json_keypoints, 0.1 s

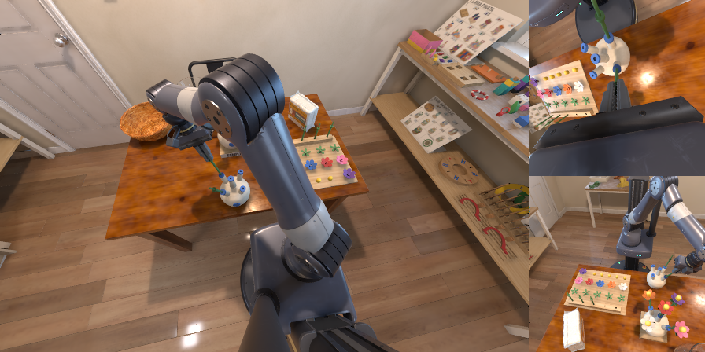R 406 294 234, -23 -26 -94, -8 96 -25, 5. Base. Head -8 60. Camera 7 146 745, 50 -7 -86, -13 -99 0
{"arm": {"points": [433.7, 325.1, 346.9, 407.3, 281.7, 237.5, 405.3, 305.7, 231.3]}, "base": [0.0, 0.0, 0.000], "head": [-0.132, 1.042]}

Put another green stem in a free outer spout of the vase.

{"arm": {"points": [429.5, 320.7, 333.2, 403.0, 279.6, 223.2, 401.4, 298.9, 218.2]}}
